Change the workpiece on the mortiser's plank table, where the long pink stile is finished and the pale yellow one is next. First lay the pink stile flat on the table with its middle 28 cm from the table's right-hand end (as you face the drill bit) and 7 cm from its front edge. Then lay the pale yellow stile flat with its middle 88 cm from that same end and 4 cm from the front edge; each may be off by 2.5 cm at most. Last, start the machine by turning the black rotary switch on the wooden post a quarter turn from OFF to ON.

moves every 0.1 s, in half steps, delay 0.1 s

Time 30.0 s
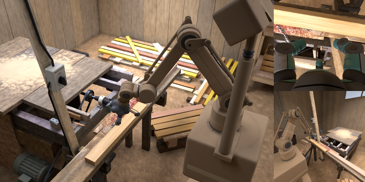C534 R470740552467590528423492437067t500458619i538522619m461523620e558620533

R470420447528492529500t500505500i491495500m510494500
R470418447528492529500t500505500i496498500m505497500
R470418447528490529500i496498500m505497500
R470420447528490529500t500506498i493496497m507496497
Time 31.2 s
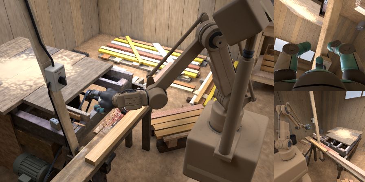C534 R452689519421531552444493418046t500467620i529517619m471517620e574611517

R470422449526490528500
R470422449526490526500
R471426451523492524500
R475432455517494519500
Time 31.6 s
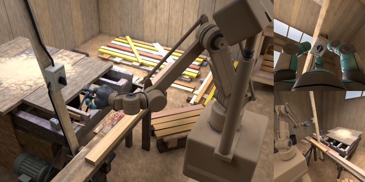C534 R447673509414508550450498414046t500467620i529517619m471517620e574612515

R477444464510496512500
R482456473505498507500
R490476484
R497490493502500502500
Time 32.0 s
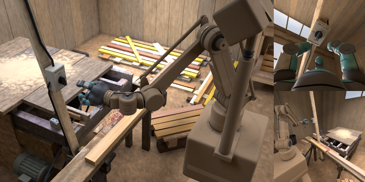C534 R443664503413501549451500413046t500467620i529517619m471517620e574612513

R500498500
hold
R498500502
R487498508
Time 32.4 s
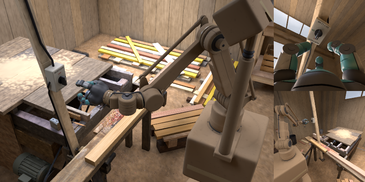C534 R443664503413500549451500413046t500467620i529517619m471517620e574612513

R471498518
R457498526
R449498528
R445498530500498500500
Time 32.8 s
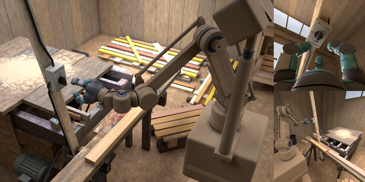C534 R435664507413500549451500413046t500467620i529517619m471517620e569614514

R444498532t500502500i499499500m501499500
R451498529t500505500i496498500m504497500
R459498526t500508500i493496500m507496500
R471498518t500510500i491495500m510494500
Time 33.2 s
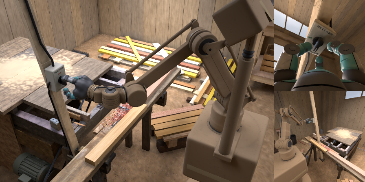C534 R424664513412500548452500412039t500471620i526515620m474515620e563617515

R477498515t500511500i490494503m511494503
R489500508t500512500i489493502m512493501
Rt500504499i490494499m510494498
Rt500509494i486492487m515491488
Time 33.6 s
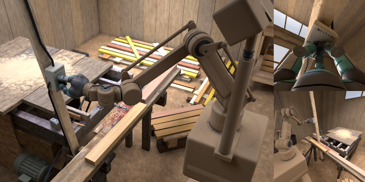C534 R421664515412500548452500412018t500481621i517510623m483510623e561619515

Rt500516486i480488476m523487477
Rt500522481i480488471m524486471
Ri484491480m519488477
Rt500521483i487492485m517489481
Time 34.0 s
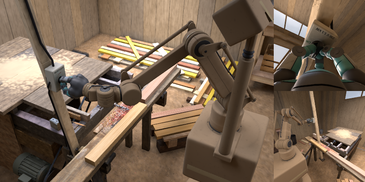C534 R421664514413500549451500413007t500481619i510506615m490506617e561619515

Ri487491486m516490482
Rt500521482i488491486m515489482
Rt500522482i488491486m515489482
R504498503498498502500i489491487m515489483
R504498503489498506500i489491487m515488483
R504498503475500514500t500522482i490490488m514488483
R504498503458500524500t500522481i490490488m514488483
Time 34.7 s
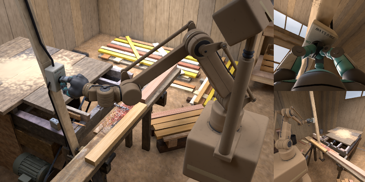C534 R421664514412500548452494412007t500481619i510506615m490506617e561619515

R504496503442500533500i490490488m514488483
R506496503433500538500t500523481i491490489m514487483
R506498503431500542500t500523480i491490489m514487483
R504498503429498541500i492490489m513487483
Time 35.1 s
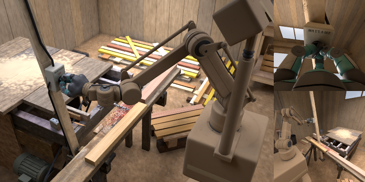C534 R421663515413500548458450424007t500481619i510506615m490506617e561618515

R504498503429498541500i492490490m513487484
R504498503429500539500i492490490m513487484
R504500503431500540500t500524479i493490490m513487484
R504500503433500538500i493490491m512487484
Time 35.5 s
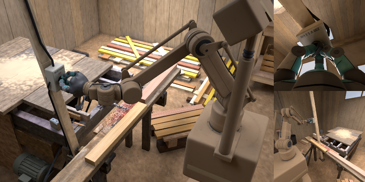C534 R421662515412501548478411461007t500481619i510506615m490506617e562618516

R504500501440500535500i494490491m512487484
R502500500451500529500t500524478i494490491m512486484
R502500498462500522500i495489492m512486485
R502500498477500515500i495489492m511486485
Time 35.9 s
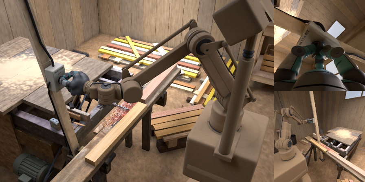C534 R422662516412501548499400499007t500481619i510506615m490506617e562618516

Ri496489492m511486485
Rt500525477i497490494m511486485
Ri498490495m511486486
R501500496i498490495m510486486
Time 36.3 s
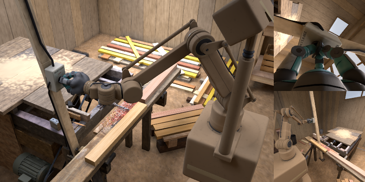C534 R422662516412500548502400505007t500481619i510506615m490506617e562618516

Rt500525476i499490495m510485486
Ri499490496m510485486
Ri500490496m510485486
R500500500500500500500i500490496m509485486
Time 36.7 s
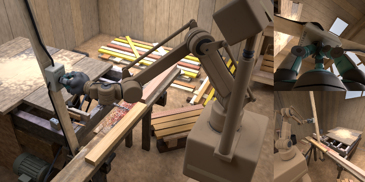C534 R422662516412500548502400504007t500481619i510506615m490506617e562618516

Ri500490496m509485486
Ri500490496m509485486
R500500498i500490496m509484486
R500500500500500500500i500490497m508484487
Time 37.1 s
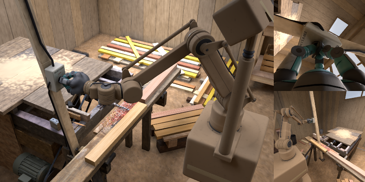C534 R422662516412500548501400504007t500481618i510506615m490506617e562618516

Ri500490497m508484487
Ri500491497m508484487
Ri500491497m508483487
Rt500522481i498494497m509486488
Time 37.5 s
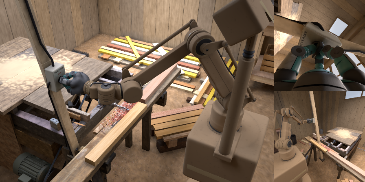C534 R422662516412501548501400503008t500481618i510506615m490506617e562618516

Rt500512492i499497499m505495496
Rt500499500i501500500m500500499
Rm499501498
Ri501501500
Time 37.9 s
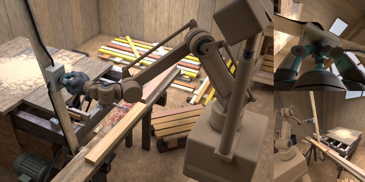C534 R422662516412501548501400503010t500479619i511506615m489506617e562618516

Rt500500499i501501500m498501499
Rt500499499i502501500m498501499
Rt500495499i507504501m493504500
Rt500494500i511506503m490506502
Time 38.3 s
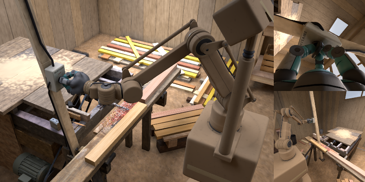C534 R422662516412501548501400504013t500478618i512507615m487508616e562618516

Rt500494501i513507504m488507503
R502498500t500498501i508504503m491505503
R511498492498500502500t500496501i507504502m493504502
R527500482495500503500t500494500i507504501m493504501
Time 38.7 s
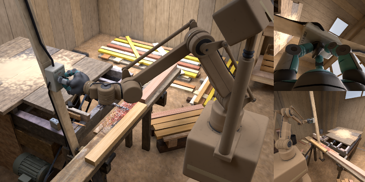C534 R422662516412500548502400504034t500472619i523513619m476514618e563617516

R545500473t500491501i509505501m492505501
R556498466t500489500i510506500m491505500
R567498462t500488500i511506500m490506500
R576500457t500488500i511506500m489506500
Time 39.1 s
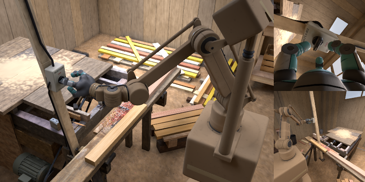C534 R431662510412500548503400506054t500462620i532519619m468519619e569614515

R573500459t500488500i511506500m489506500
R565498464t500489500i511506500m489506500
R551498470t500489500i511507500m489506500
R540500476t500488500i511507500m489507500
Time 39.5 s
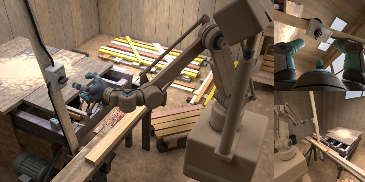C534 R446662502412500548503400506082t500448620i544526620m456526619e578610514

R524500488t500488500i511507500m489507500
Rt500488500i511506500m489506500
R502498500t500489500i511506500m489506500
Rt500489500i511506500m489506500
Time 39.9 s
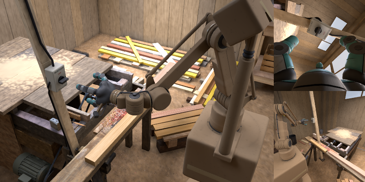C534 R450662500412500548503400506111t500433620i557533620m443533620e579609514

Rt500489500i511506500m489506500
R500500500t500494500
Rt500496500
hold
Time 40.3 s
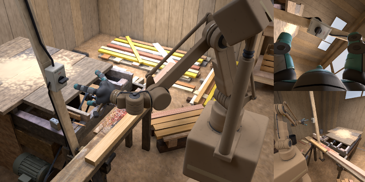C534 R450662500412500548503400506133t500421620i570540620m430540620e579610514

hold
hold
hold
hold
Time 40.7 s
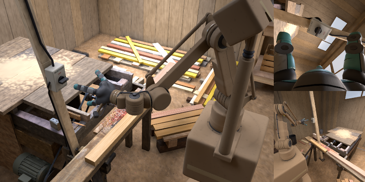C534 R450662500412500548503400506133t500420620i570540620m430540620e579610514

hold
hold
hold
hold
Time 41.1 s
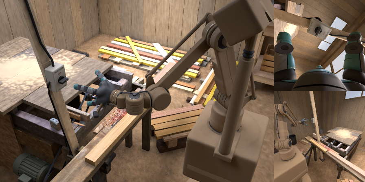C534 R450662500412500548503400506133t500420620i570540620m430540620e579610514

hold
hold
hold
hold
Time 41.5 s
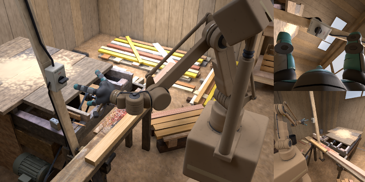C534 R450662500412500548503400506133t500420620i570540620m430540620e579610514

hold
hold
hold
hold
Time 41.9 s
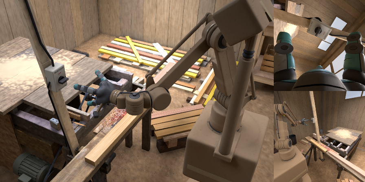C534 R450662500412500548503400506133t500420620i570540620m430540620e579610514

hold
hold
hold
hold
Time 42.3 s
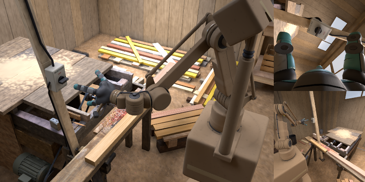C534 R450662500412500548503400506133t500420620i570540620m430540620e579610514

hold
hold
hold
hold
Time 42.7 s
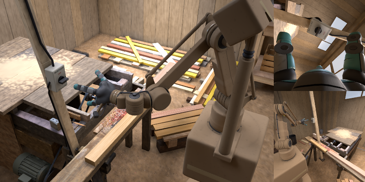C534 R450662500412500548503400506133t500420620i570540620m430540620e579610514

hold
hold
hold
hold
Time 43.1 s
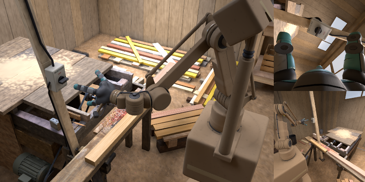C534 R450662500412500548503400506133t500420620i570540620m430540620e579610514

hold
hold
hold
hold
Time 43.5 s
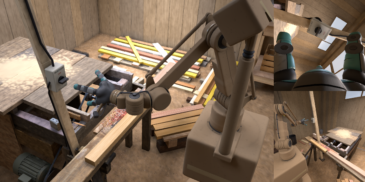C534 R450662500412500548503400506133t500420620i570540620m430540620e579610514

hold
hold
hold
hold
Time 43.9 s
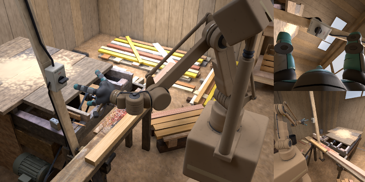C534 R450662500412500548503400506133t500420620i570540620m430540620e579610514

hold
hold
hold
hold
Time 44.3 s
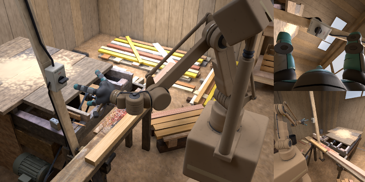C534 R450662500412500548503400506133t500420620i570540620m430540620e579610514

done
